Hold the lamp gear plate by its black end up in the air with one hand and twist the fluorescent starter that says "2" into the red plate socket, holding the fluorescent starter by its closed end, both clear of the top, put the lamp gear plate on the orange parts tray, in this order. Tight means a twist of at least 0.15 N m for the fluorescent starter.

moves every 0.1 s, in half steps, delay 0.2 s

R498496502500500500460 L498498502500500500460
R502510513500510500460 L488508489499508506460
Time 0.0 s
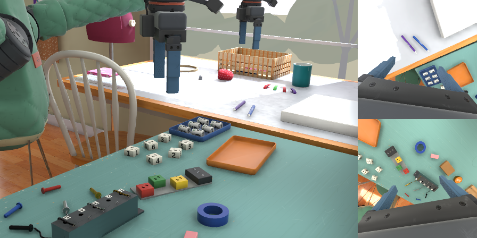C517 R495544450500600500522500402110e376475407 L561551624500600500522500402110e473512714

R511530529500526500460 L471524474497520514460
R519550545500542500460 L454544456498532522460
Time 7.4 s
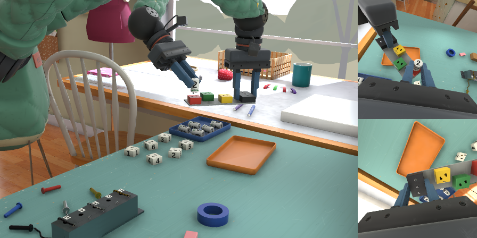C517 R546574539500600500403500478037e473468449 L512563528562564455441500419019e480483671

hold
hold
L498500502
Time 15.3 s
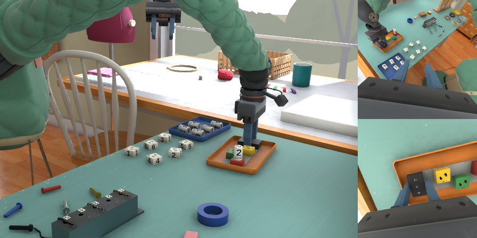C517 R552608540501600501456501410037e489488450 L489541593499564423400500500042e438511750

R498498502502500498510
R498498502502500498508
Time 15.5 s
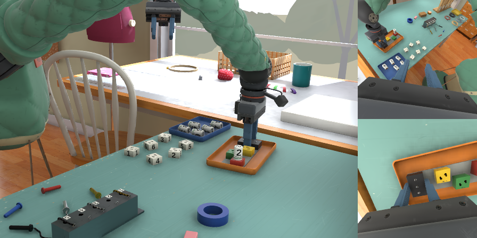C517 R552608541500600500456500410037e489488451 L489541594499564423400500500042e438511750

hold
hold
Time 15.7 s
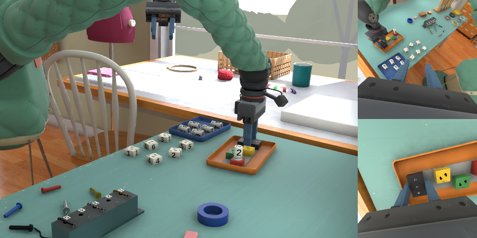C517 R552608541500600500456500410045e489488451 L489541594499564423400500500042e438511750

R498492500500500498500
R498480500
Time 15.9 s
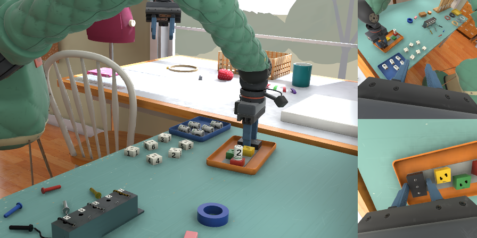C517 R552608541501600500456501410045e489488451 L490541594499564423400500500042e438511750

R498464502
R498444502e495494497
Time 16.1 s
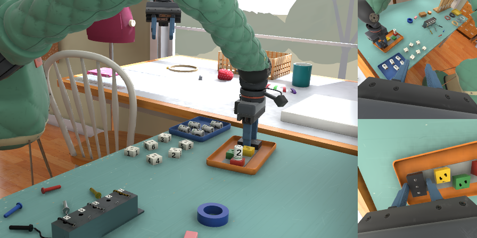C517 R552607540501600501456501410045e489488450 L490541593499564423400500500042e438511750

R498432502
R498426500
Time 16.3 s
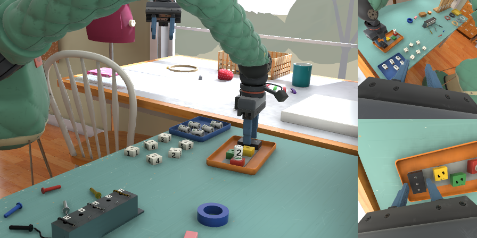C517 R552605541502600501456501410045e488487450 L490541593499564423400500500042e438511750

R498428502
R498438502
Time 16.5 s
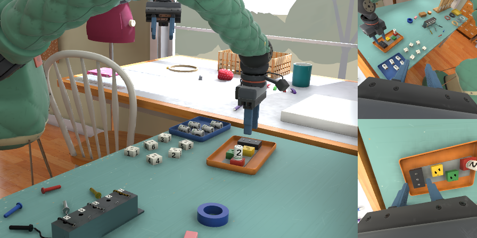C517 R552595540502600501456501410045e485485448 L489541593499564423400500500042e438511750

R498450502
R498462500
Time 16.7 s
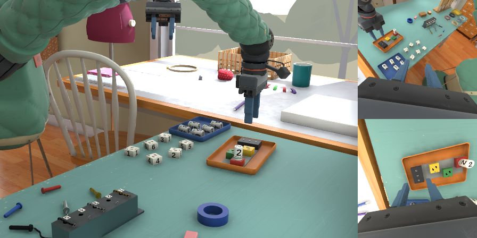C517 R552588541502600501456502410045e483482447 L489541593499564423400500500042e438511750

R500470502
R498482502
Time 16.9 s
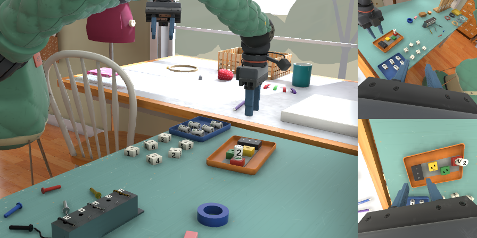C517 R552583541502600501456501410045e481480446 L489541594499564423400500500042e438511750

hold
hold
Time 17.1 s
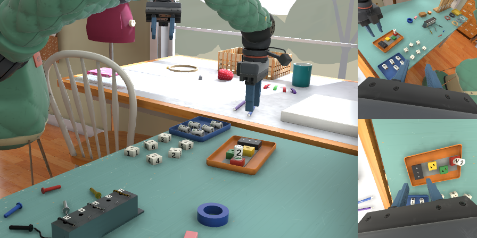C517 R552581541502600501456501410045e480479446 L489541593499564423400500500042e438511750

hold
hold
hold
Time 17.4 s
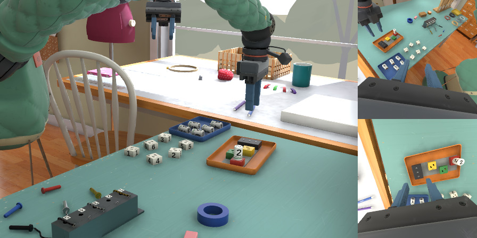C517 R552581541501600501456501410045e480479446 L490541593499564423400500500042e438511750

R500498502
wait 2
R498496502
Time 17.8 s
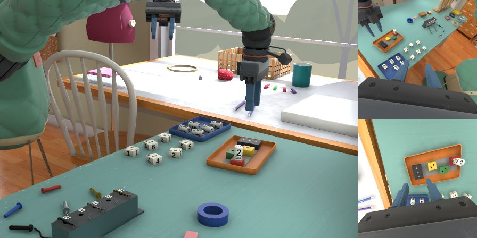C517 R553581541501600501456501410045e480479446 L489541593499564423400500500042e438511750

hold
hold
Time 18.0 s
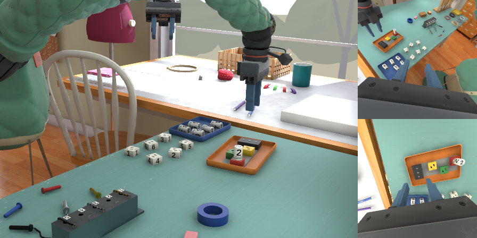C517 R553581541501600501456501410045e480479446 L490541593499564423400500500042e438511750

hold
hold
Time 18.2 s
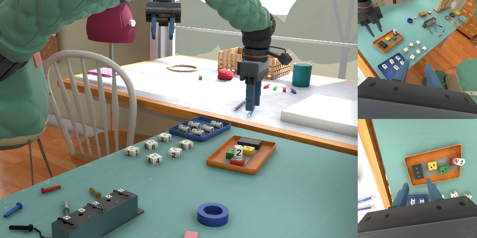C517 R553581541501600501456501410045e480479446 L489541593499564423400500500042e438511750

hold
hold
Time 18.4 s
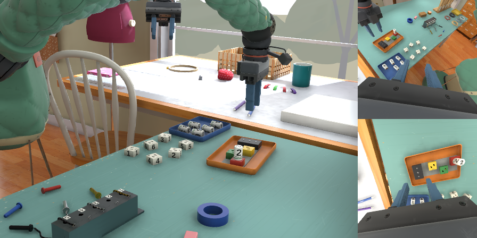C517 R553581541501600501456501410045e480479446 L489541593499564423400500500042e438511750

hold
hold
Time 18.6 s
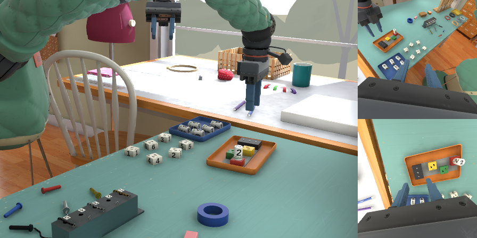C517 R553581541501600501456501410045e480479446 L489541593499564423400500500042e438511750

done
